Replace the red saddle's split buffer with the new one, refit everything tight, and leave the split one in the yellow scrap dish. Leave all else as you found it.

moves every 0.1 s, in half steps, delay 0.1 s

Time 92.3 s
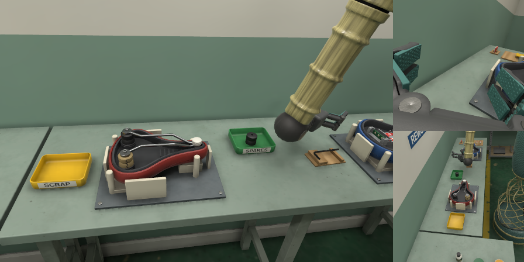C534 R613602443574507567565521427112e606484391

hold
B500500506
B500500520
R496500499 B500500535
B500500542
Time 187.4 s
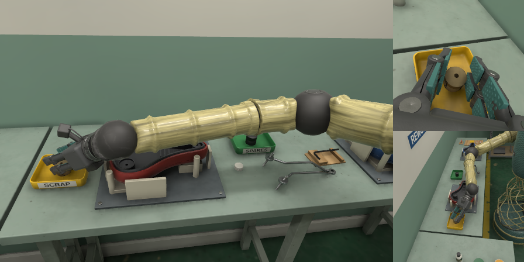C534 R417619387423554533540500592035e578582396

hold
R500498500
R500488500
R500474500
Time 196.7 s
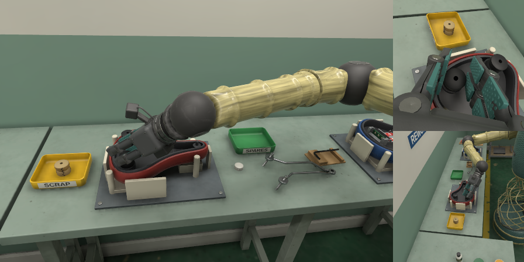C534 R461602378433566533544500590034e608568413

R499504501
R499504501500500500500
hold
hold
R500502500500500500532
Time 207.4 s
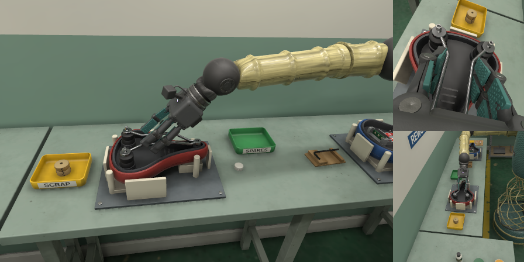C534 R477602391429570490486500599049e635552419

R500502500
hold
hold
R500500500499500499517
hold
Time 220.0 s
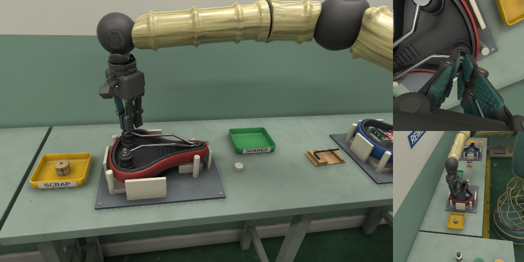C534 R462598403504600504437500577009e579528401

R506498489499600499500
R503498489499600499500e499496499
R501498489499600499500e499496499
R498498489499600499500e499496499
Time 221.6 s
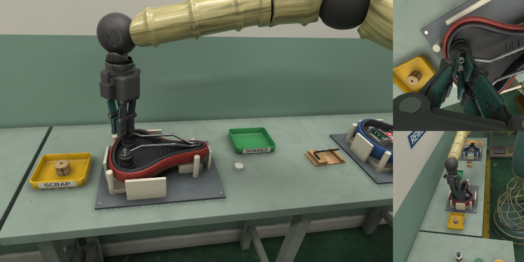C534 R457598398496600495575500434009e577517398

R495500507501570499500e496486493
R499500501499530499500e497498497
R500500500
R501500499500500500500
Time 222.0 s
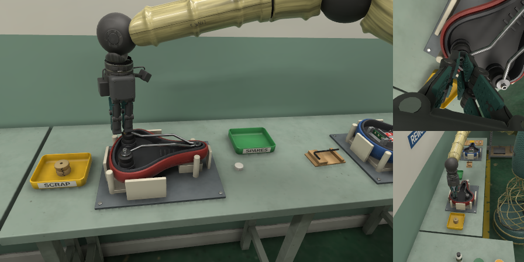C534 R456598399494600497543500410009e576513396

hold
R500500500500500500510
R501500499500490500509
R502498496500474500500
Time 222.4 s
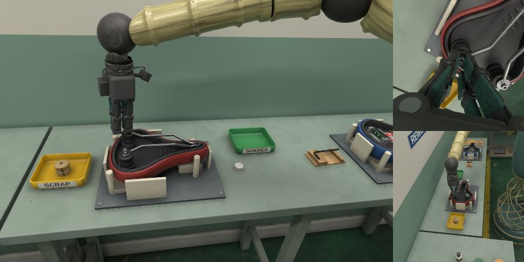C534 R456598399494600497544500410017e577513396

R504498496500448500500
R507496493501420501500
R509496492501404501500
R510496494500400500500
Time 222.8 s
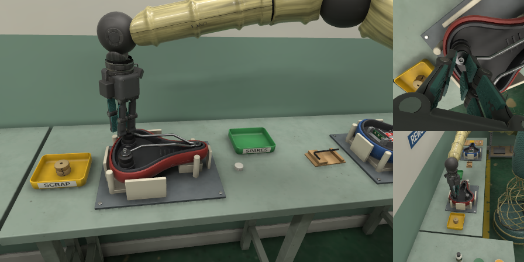C534 R458597398496600495580500440018e578516398

R510500496500400500500
R510500499500400503500
R513500499500400503500
R513498502501400501500
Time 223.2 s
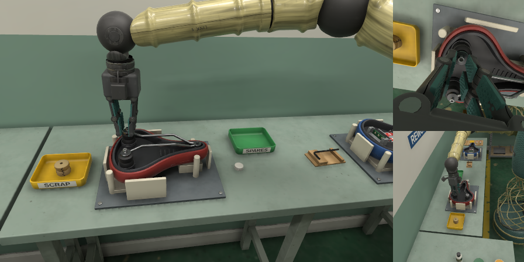C534 R460597397500600494599501513018e578521399

R510500505500400500500
R508500506500400500500
R508500509501400501500
R506500510501400501500
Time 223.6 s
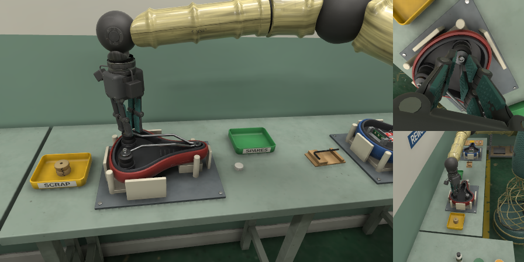C534 R462597399505600496563500578018e579525400

R504500510501400501500
R501500510501400501500e502526506
R499500511500400500500e501526504
R499500511500400500500e500518503
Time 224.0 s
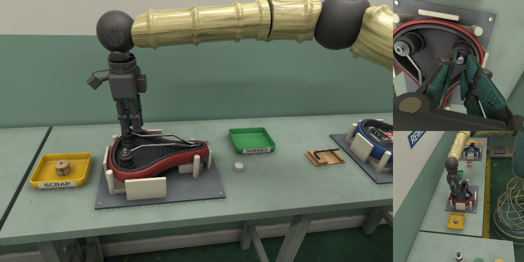C534 R463597402506600501481500598018e579530401

R495500510501402501500e501506501
R494500508501400501500e501506501
R491498508501400501500
R490500506500400500500
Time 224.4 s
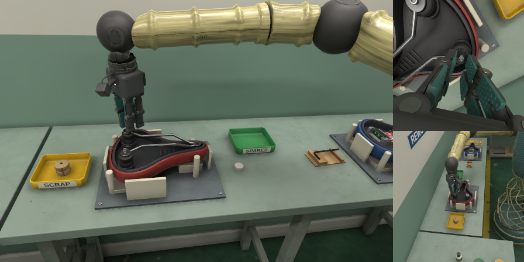C534 R462597403504600505424500565018e579531402

R490500504500400500500
R489500502501400501500
R489500499500400503500
R489500497500400503500
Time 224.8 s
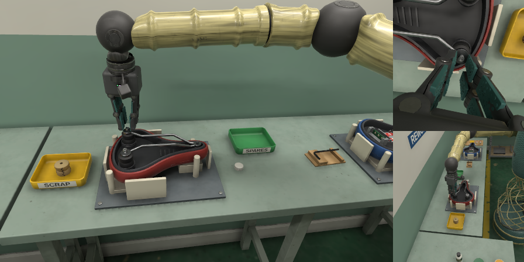C534 R459597404499600506401500485018e580533402

R489500497501400501500
R489500494501400501500
R491502490501402501500
R494502490501404501500
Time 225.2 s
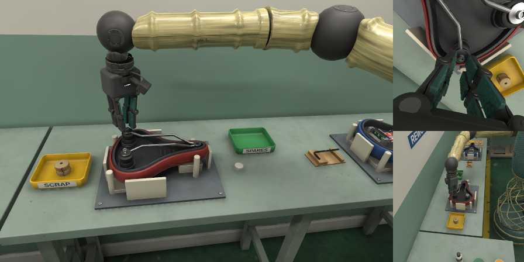C534 R457597403495600504432500427018e580535402

R496502493500416500500
R499502496500452500500
hold
hold
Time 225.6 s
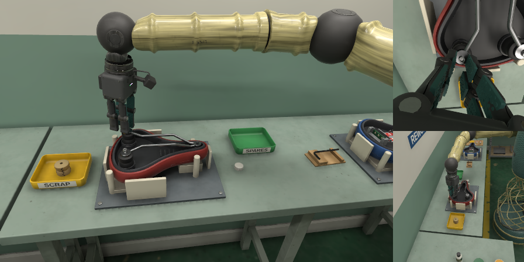C534 R456598402494600501475500403018e580537402

R501498501500516500482
R501500504500538500500
R502500506500566500500
R507500507499588499500e500496500
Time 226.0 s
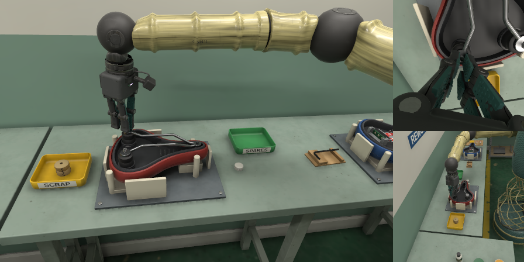C534 R456598402494600503455500410008e580536402

R509500508499598499500
R511500506499600499500
R511500503500600497500
R513500502500600497500
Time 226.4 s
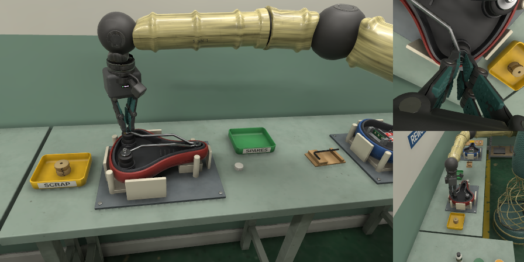C534 R458598404497600505406499465008e580535402

R511502501500598497500
R511502498499600499500
R512502495499600499500e500500500
R510502494499600499500
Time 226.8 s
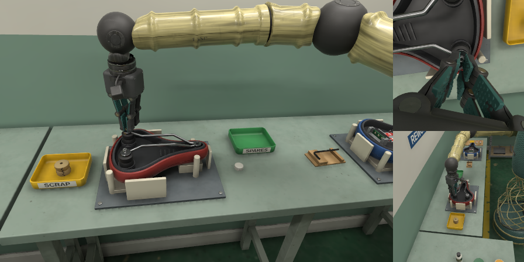C534 R461598404502600505408500539008e579532402

R509502492500600497500
R508502491500600497500
R506502489499600499500
R503502489499600499500
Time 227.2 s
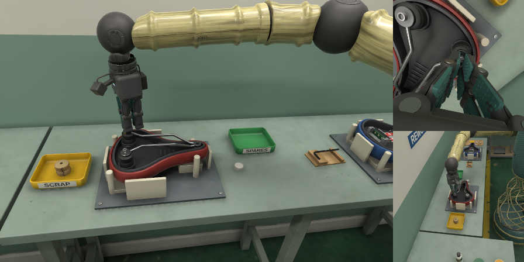C534 R463598402505600502461500592008e579531402

R501502489499600499500
R498502489500600497500
R495502488500600497500
R494502490499600499500e499496499
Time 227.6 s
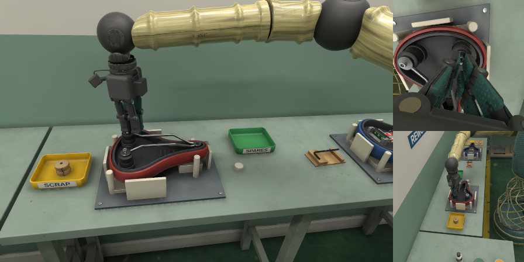C534 R463598400506600498536500593008e579529401

R492502491499600499500
R491502492499600499500
R490502495499600499500
R489502497499600499500e501492499
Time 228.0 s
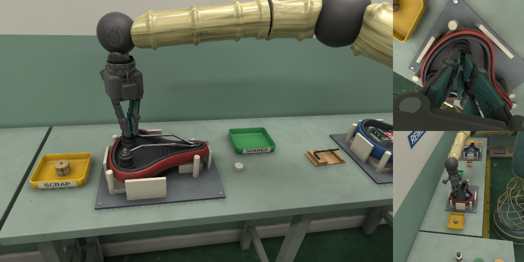C534 R461598398503600494591500542008e579527401

R489502499499600499500e499494499
R487502501499600499500
R489502502500600500500
R488502505501600499500
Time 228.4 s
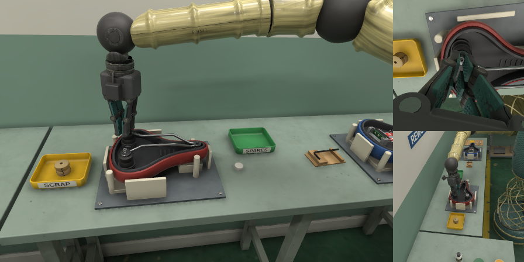C534 R458598398498600494594500467008e579525400

R491504508499598499500
R494504508499596499500
R495504507500572500500
R499504501500532500500
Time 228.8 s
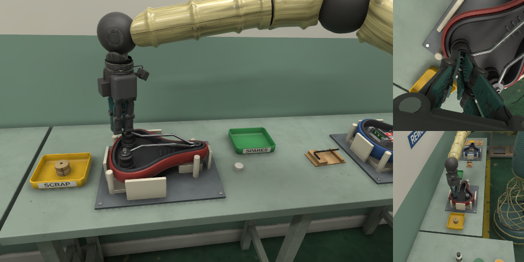C534 R457598399494600497549500413008e578519399

R500504500
hold
R500504500500498500510
R501502499500488500500
